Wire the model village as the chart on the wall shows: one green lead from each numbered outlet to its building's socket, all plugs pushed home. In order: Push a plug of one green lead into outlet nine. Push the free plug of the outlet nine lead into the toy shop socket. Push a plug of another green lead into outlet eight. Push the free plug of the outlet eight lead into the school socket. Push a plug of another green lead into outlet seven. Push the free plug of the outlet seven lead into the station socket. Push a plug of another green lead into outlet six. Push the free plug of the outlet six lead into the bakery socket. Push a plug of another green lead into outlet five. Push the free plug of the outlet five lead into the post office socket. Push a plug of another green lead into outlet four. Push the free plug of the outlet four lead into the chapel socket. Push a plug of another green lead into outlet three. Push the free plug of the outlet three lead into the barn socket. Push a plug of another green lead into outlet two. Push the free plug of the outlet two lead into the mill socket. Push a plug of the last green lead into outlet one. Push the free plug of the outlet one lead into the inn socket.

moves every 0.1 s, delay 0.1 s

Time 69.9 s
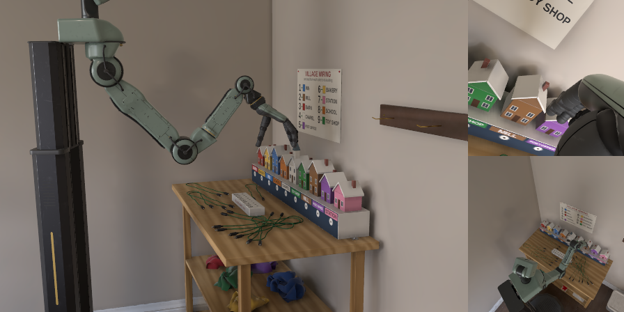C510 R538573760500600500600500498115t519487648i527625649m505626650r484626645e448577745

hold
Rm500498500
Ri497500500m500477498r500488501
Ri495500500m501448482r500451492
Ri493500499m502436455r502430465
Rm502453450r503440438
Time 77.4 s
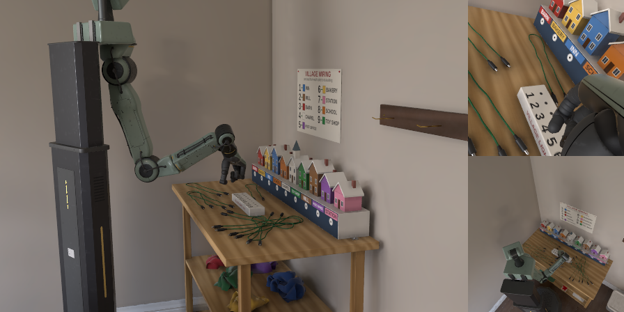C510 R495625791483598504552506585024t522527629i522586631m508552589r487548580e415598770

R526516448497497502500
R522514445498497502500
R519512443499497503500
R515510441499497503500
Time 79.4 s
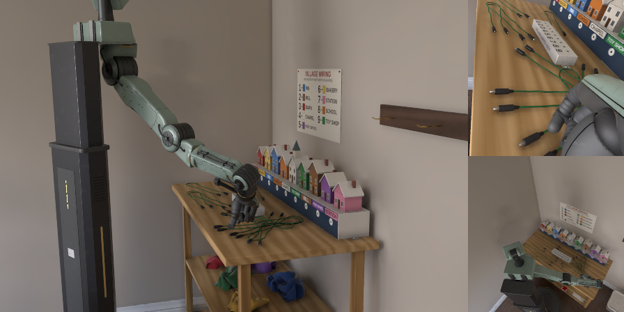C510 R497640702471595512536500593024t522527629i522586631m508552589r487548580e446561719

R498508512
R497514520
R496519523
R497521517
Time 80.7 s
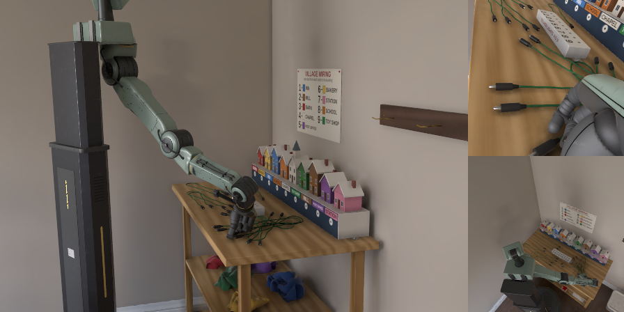C510 R495653711471595511536500593022t523528628i523585630m508552589r487548580e444567725

R499502501t499510500i501489500
Ri500496500
Rt499501500i500499500
Rt500501498i501494497m500500499r500500499
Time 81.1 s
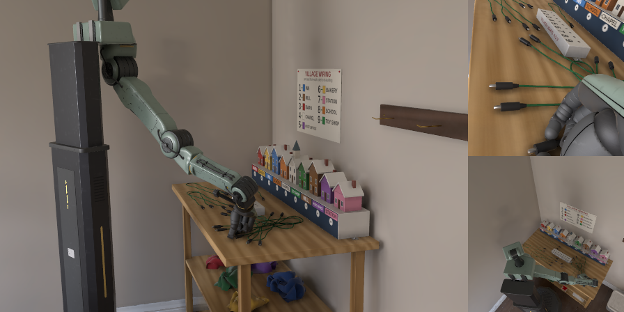C510 R495653711471595511536500593007t523537628i524575630m508552589r487548580e444568725

Rt501508496i503486494m500500496r500500496
Rt502515493i504481491
Rt501514494m500500496r500500496
Rt501512495i500489496m500500496r500500497
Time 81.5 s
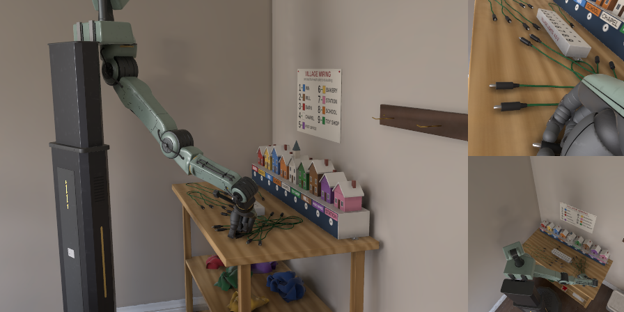C510 R495653712471595511536500593000t523540626i529565627m508552586r487548576e444568725

Rt500508497i495494499m500500496r500500497
Rt501504498i495497500m500500496r500500497
R500501500t501502499i498498500m500500496r500501497
Rt501501500i500499500m500500496r500501497
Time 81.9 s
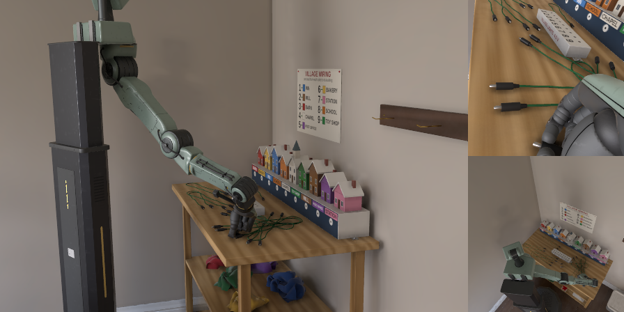C510 R495653712471595511536500593000t523541627i525566629m508552581r487549572e444568725

Rt500499500i500500501r500501497
Rt500498501i500501501m500501498r500501498
Rm500501501r500501500
Rt500498501i499502501m500501503r500500502
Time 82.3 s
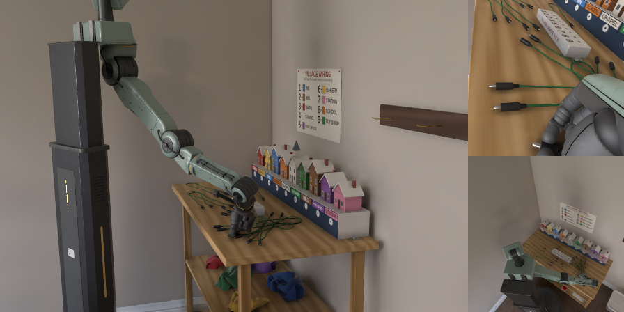C510 R495653712471595511536500593001t523539627i525567630m508553577r487550569e444567725

Rm500500505r500500504
Rt500500501i500499500m500499505r500499504
Rt499500501m500499504r500499504
Rm500500503r500499503
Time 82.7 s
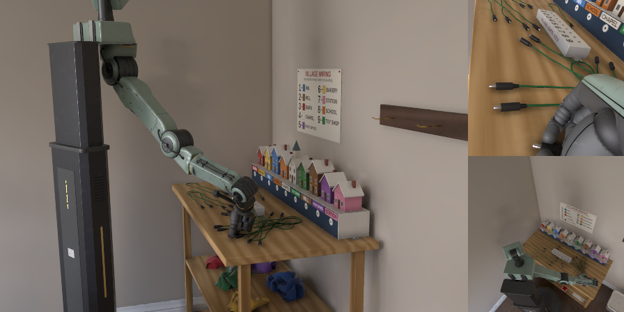C510 R495653711471595511536500593002t523539627i525567630m508552582r487550573e444567725

Rm500500503r500500503
Rm500500503r500500502
Rm500500501
R500501500t500500501i500499500m500500499r500500499
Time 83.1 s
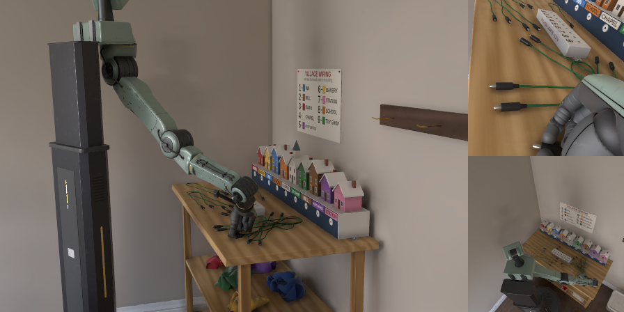C510 R495653711471595511536500593001t523539628i525567630m508552586r487549576e444567725

R500500500t500499500i500501500m500500498
hold
R501501500t500498500i500502500
R506501498t500498500
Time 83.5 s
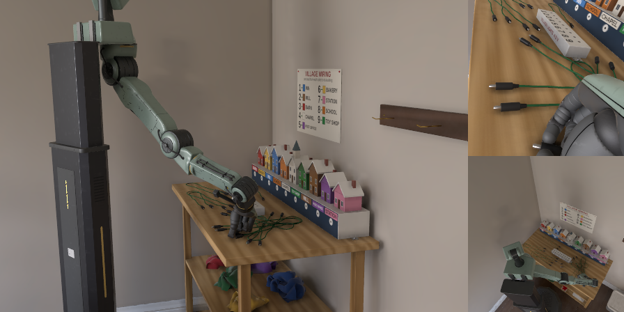C510 R495653711471595511536500593002t523538627i525568630m508552584r487549575e444567725

R509500497t500495501i499504500
R507500497t499495500i499505500
Rt499496500
Rt499497500
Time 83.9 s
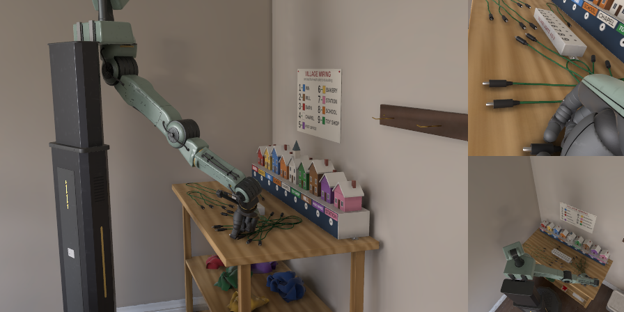C510 R498653710471595511536500593009t523534627i524572629m508552584r487549575e451557720

Rt499500502i499504501m500500505r500499505
Rt499503502
hold
Rt499501500i500498500r500501500
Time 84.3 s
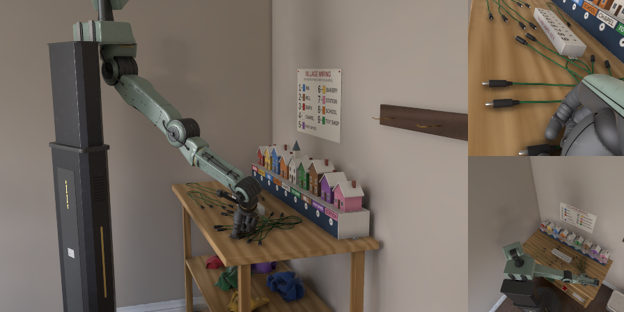C510 R498653710471595511536500593010t523535628i524576630m508552589r487548580e451557720

Rt500504498i501494498m500500498r500500497
Rt500508497i502489496m500500496r500500496
Rt501515494i503484492
R500501501t502515494i503485493m500500496r500500496
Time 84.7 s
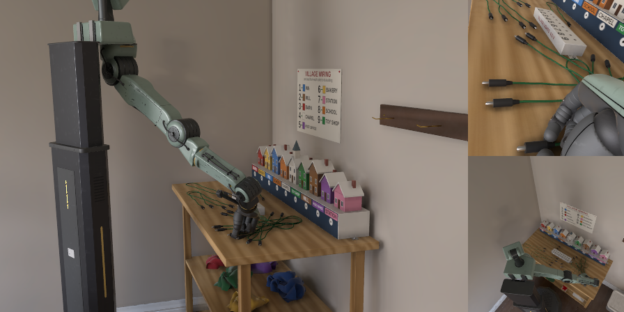C510 R498653710471595511536500593000t523541626i525567627m508552585r487548576e451557720

Rt501510497i502491497m500500496
Rt500504499i500496500m500500496r500500497
Rt500504499i499496500m500500496r500501497
Rt500507498i500493498m500500496r500501497
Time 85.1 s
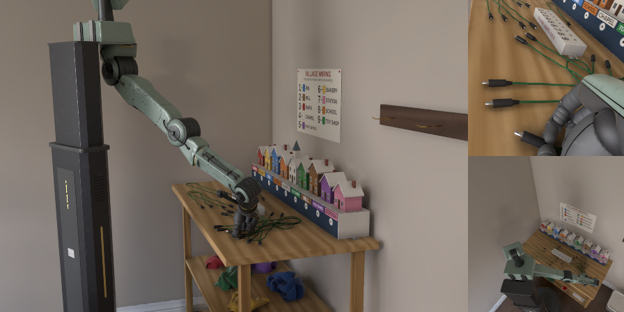C510 R498653710471595511536500593000t523544626i525564628m508552581r487549572e451556720

Rt501507498i501493498r500501497
Rt501509496i502491496m500501497r500501497
Rt501512495i502489495
Rt502514494i503487493m500502498r499501498
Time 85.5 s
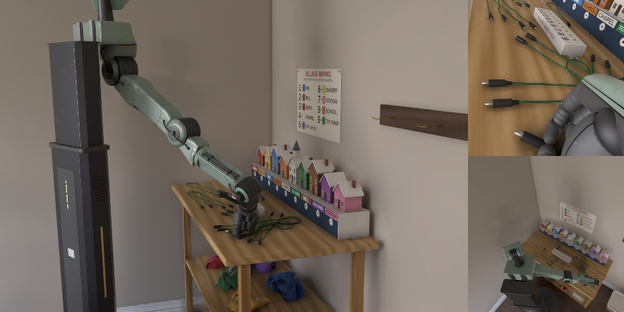C510 R498653710471595511536500593000t523545627i526563629m508553577r487550569e451556720

Rt502516493i502485492r499502499
Rt503517491i503483490
hold
Rt503518490
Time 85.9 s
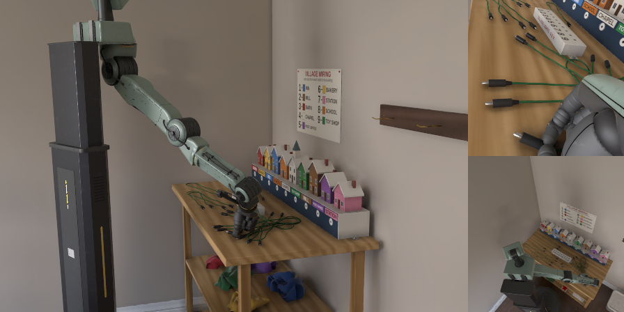C510 R498653710471595511536500593000t522545627i526563630m508554576r486552568e451556720

hold
hold
R499500500t502513493i502489492m500499502r500499502e497506502
R499499500t501501499i500502498m500498508r501497507e494511505
R499498501t500490501i498514500m500499508r501498508e495509504
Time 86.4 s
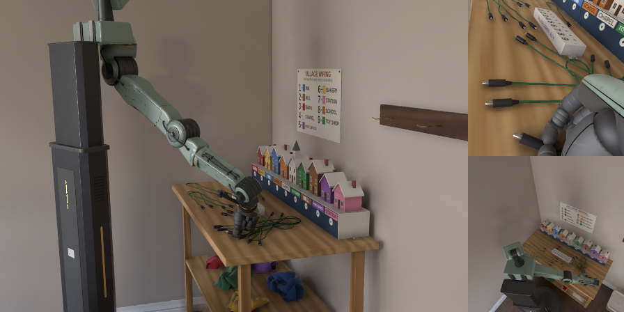C510 R498653710471595511536500593000t522545627i526564629m508553578r486550570e450559721

R499499501t501487502i498517501m500498510r500499507e498503502
Rt500487503i497515502m500500507r500499506
Rt500494501i499506501
R500498500i499501500
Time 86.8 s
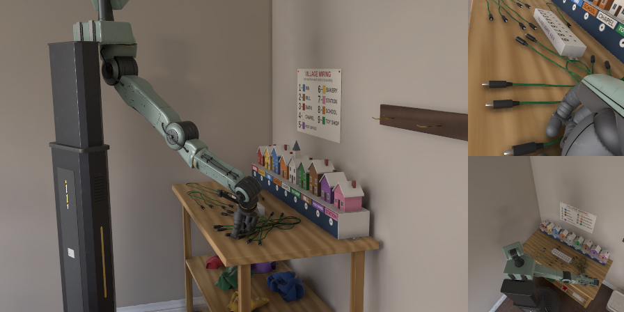C510 R498652710471595511536500593015t523533629i523581631m508552589r487548579e449559722

R500496500i500499500
R500489500t500501500
R499481499
R498472492500503500500
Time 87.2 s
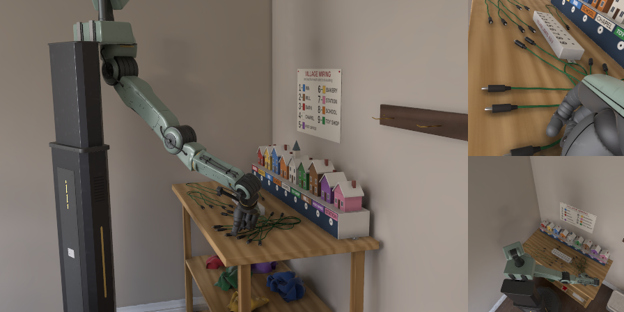C510 R498647710471595511536500593014t522533629i523580631m508552589r487548580e445566725

R497465482500506500500
R496476478500506501500
R496495480501505501500
R498505488
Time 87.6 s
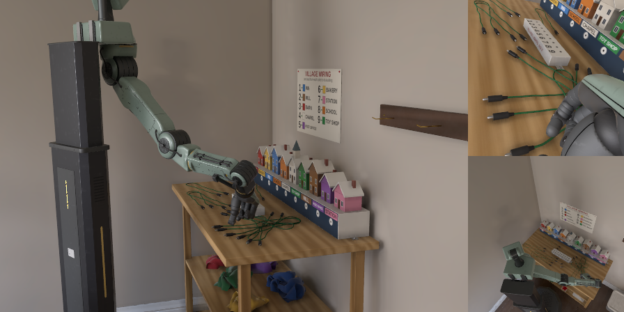C510 R497638702472595514544500590014t522533629i523580631m508552589r487548580e442566721

R499506495500501500500
R500505500
hold
hold
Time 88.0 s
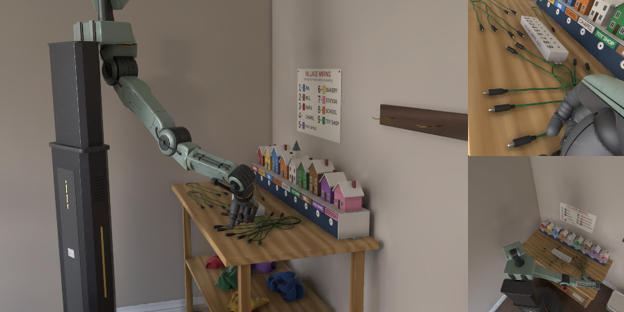C510 R496640701472595514545500590014t522533629i523580631m508552589r487548580e443564720

hold
R498504505500499500500t500499500i500501500
R495508511500498500500t500496500i500503500
R492514518499497500500
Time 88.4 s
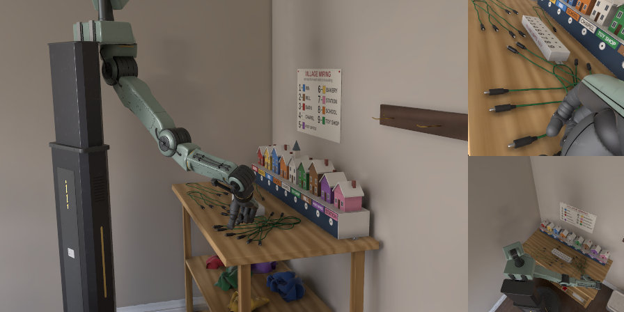C510 R496642703472595513543500590016t522532629i523581631m508552589r487548580e442567722

R491519521499496500500
R493521516
R497519508
R499514502
